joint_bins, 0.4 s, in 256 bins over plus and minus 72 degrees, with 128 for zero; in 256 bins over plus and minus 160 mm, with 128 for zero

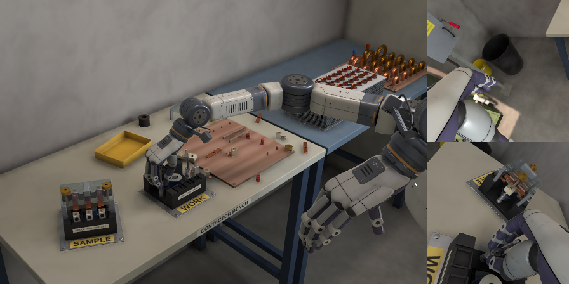R joints 90 40 -93 55 97 -48 -7, 758 -303 51, 5 4 -100, 93 35 6, 6, tips 15 36 124, 24 57 125, 6 58 125, -10 42 58, -22 41 53. L joints 129 57 -84 88 91 -98 31, 527 337 390, 0 0 -100, -100 0 0, 96, tips 15 12 123, 21 -106 124, 4 -106 125, -13 -107 122, -28 -104 102. Torso joints 556. Base. Camera 836 895 904, -16 -84 -51, -99 17 3

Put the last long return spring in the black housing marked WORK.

128 128 128 128 128 128 128 46 128 122 128 128 133 128 128 133 128 128 127 128 128 128 129 128 128 128 128 128 128 128 255 128 128 128 128 128 128 128 128 128 128 128 128 128 128 128 128 128 128 128
